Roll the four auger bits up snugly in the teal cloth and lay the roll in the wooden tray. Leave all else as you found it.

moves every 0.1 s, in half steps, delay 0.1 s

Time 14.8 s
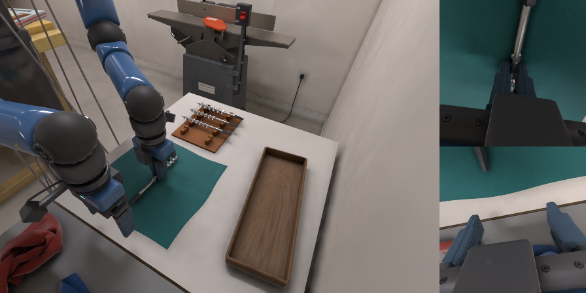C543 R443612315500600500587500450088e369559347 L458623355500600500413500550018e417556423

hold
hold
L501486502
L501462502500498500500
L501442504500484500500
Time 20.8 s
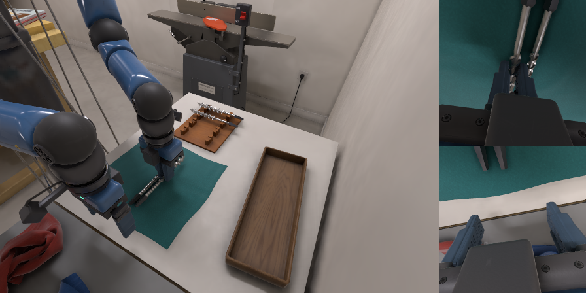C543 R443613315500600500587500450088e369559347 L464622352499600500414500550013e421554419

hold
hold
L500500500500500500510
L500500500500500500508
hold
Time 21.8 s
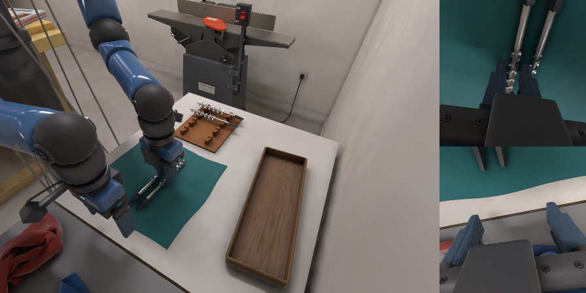C543 R443613315500600500587500450088e369559347 L464617352500600499412500548021e420554419

L510432530502452499517
L523454558502440499500
L534484588500436500500
L539500603500436500500
L542502606500436500500
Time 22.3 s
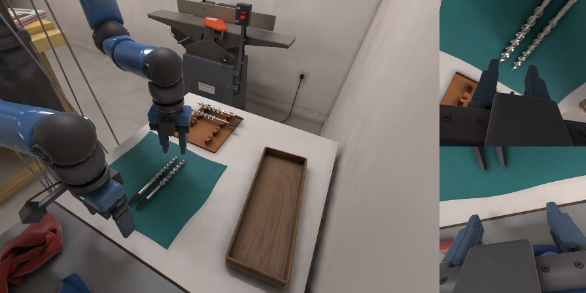C543 R443613315500600500587500450088e369559346 L471608370500600500400500495038e418558430

L543502608500436500500
L541502609501436502500
L540504607503436501500
L542504606502438499500
L542502606502438499500
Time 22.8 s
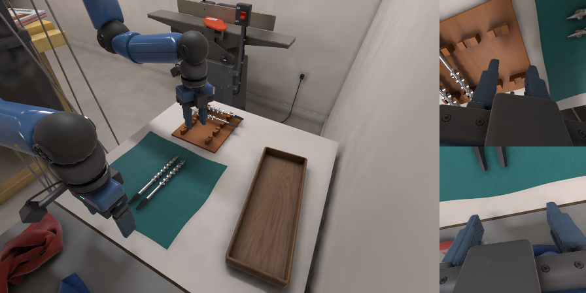C543 R443613315500600500587500450088e369559346 L483608400500600499421499438038e415560441

L539502601502440499500
L532502580502452499500
L525502557502466499500
L514500529502482499500
hold
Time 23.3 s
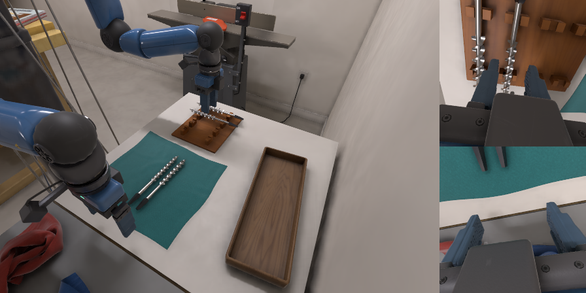C543 R443613315500600500587500450088e369559347 L490609419500600500452500412038e415561445

hold
hold
L500500500
hold
L500512500
L500532500
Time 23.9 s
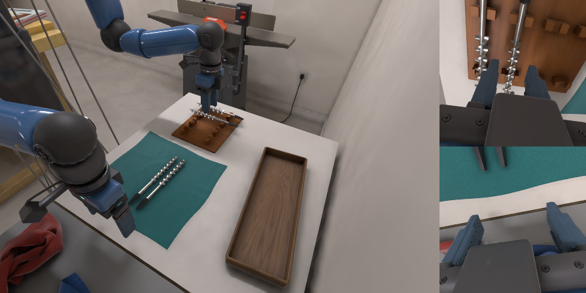C543 R443613315500600500587500450088e369559347 L490609419500600500452500413038e415561445

L498542501
L498540501
L500528500
hold
hold
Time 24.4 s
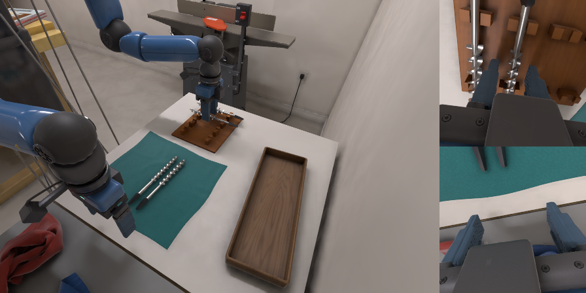C543 R443613315500600500587500450088e369559347 L490618419500600500451500413038e415561445

L500498500499500498462
hold
hold
hold
hold
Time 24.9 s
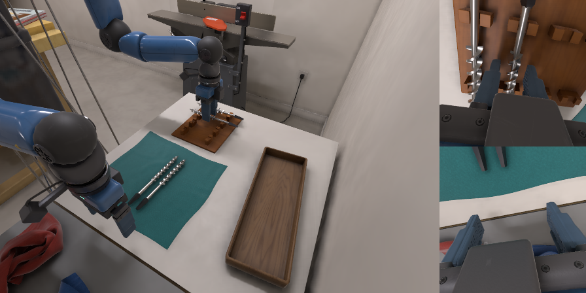C543 R443613315500600500587500450088e369559347 L490618419501600500451500413019e414561445

hold
hold
hold
L500476500500506500500
L499452496500512500500
L491454471501528502500
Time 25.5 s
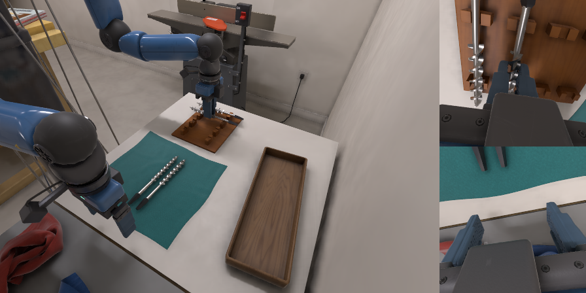C543 R443613315500600500587500450088e369559347 L490613419501600500448500415015e415561445

L481468441501544502500
L474482412500556500500
L470494394498560501500
L468500386498560501500
L465502385500562500500
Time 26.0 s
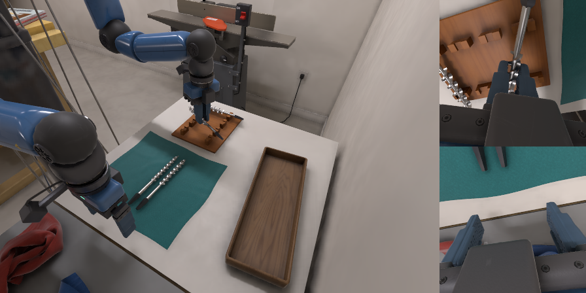C543 R443613315500600500587500450088e369559347 L483609395500600500412500452015e417560439

L465502385500562500500
L467502385498562501500
L467502385498562501500
L468502386498560501500
L470506394498560501500
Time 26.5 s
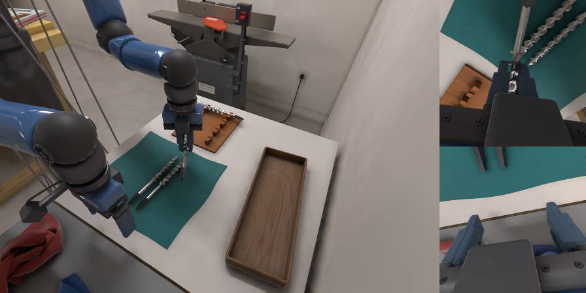C543 R443613315500600500587500450088e369559347 L474610363500600500400500510015e422555424

L473516408498560501500
L483538440498552501500
L493556471500540500500
L497552490500522500500
L500536500
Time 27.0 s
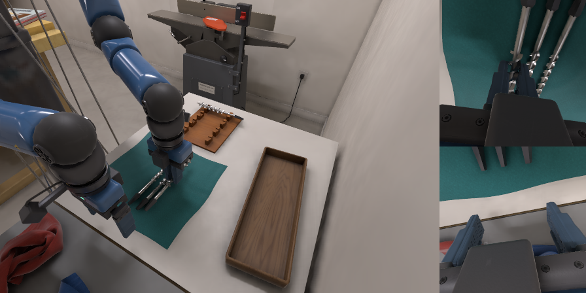C543 R443613315500600500587500450088e369559346 L470620348500600501413499550015e425551413

L501518502
hold
hold
hold
L501500502500500500510
L501500502500500500507
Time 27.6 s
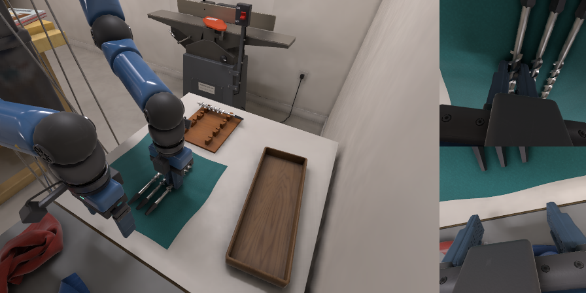C543 R443613315500600500587500450088e369559347 L470623348500600500413500550015e425550413

hold
hold
hold
hold
L498496501
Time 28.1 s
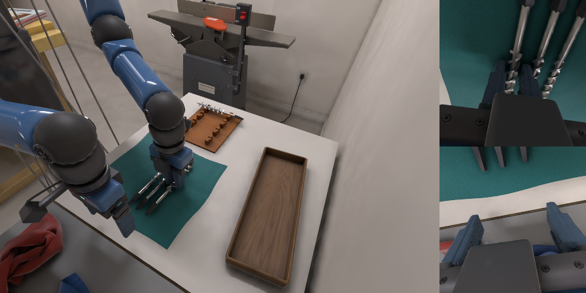C543 R443613315500600500587500450088e369559347 L470623348500600500413500550022e425551413

L500474500
L501450502500496500500
L504434513500476500500
R501498504 L510432532500456500516
R511500522 L521456567500446500500
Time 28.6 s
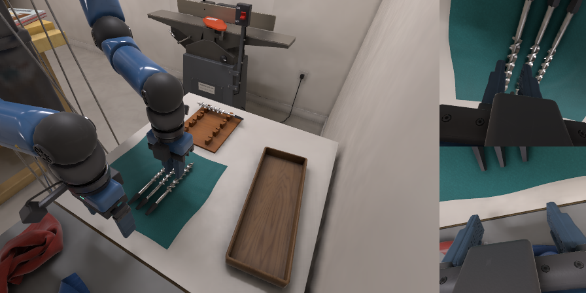C543 R443613315500600500587500450088e370559347 L471610352500600500406500534022e424552417

R524502543 L531484595500444500500
R537504564 L535498609500444500500
R545504580 L535502610500444500500
R548504585 L535504610501444502500
R550504585 L535502610503444501500
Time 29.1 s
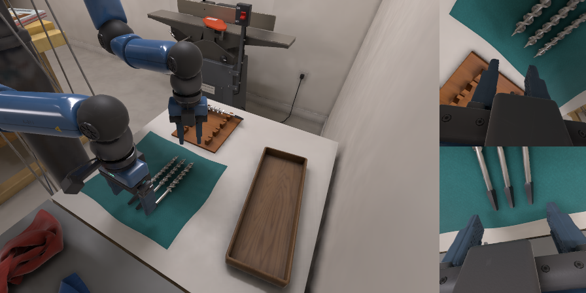C543 R453614333500600500587500450088e375557350 L480608381500600499402500481038e420558433

R548506585 L535502610502446499500
R548508583 L535502609502446499500
R540520571 L535502609502446499500
R530532553 L535502609502446499500
R515538529 L534502607500446500500
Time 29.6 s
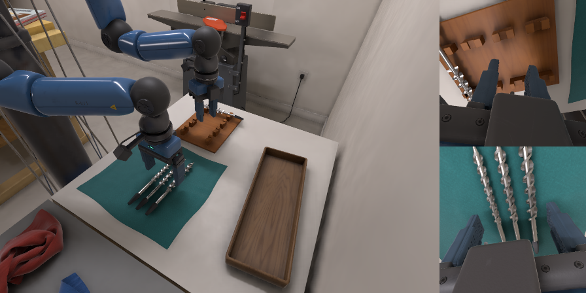C543 R465619353499600500587500450088e385554355 L490608411500600500425500434038e417560443

R505534509499500498484 L534502600500450500500
R498520501 L526502580502460499500
R497506499502500499468 L518500557502472499500
R496500499 L510500530502484499500
R496498501500500500460
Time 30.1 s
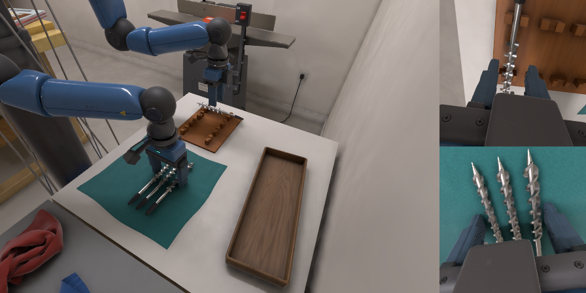C543 R465623355500600500586500450067e386553356 L496609430500600499452499413038e419560446

R495498504500500500472
R493500504
R493500504
R493500504
hold
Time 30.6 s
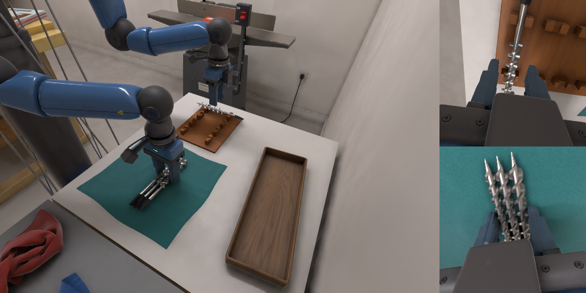C543 R464623356500600500587500450041e384554356 L496609430500600500452500412038e419560446

hold
hold
R498498501500500500513 L500520500
L500542500
R500496500 L500544500
R500490500 L500534500
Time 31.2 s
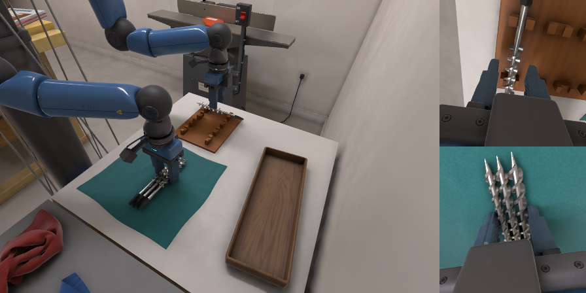C543 R463623356500600500587500450041e384554356 L496615430500600500452500413038e418560446

R500476500 L498518501
R497468499
R499478498
R500492500 L500500500
hold
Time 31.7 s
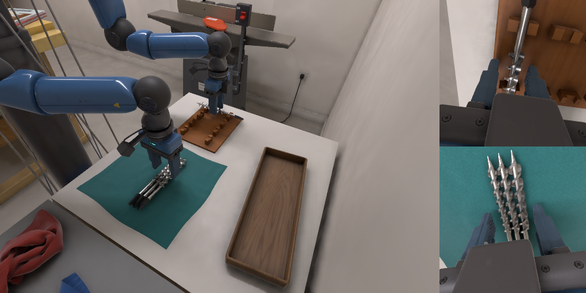C543 R463618356500600500587500450054e383555356 L496618430500600500452500413038e418560446

L500500500500500500462
hold
hold
hold
hold
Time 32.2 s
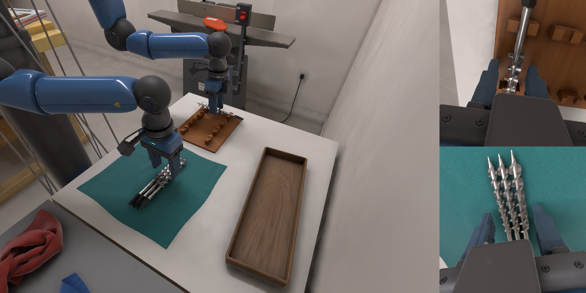C543 R463618356500600500587500450054e383554356 L496618430500600500452500413025e418560446

R500500500
hold
hold
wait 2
R500480494 L500474500500504500500
R498464482500500500470 L498452494500512500500
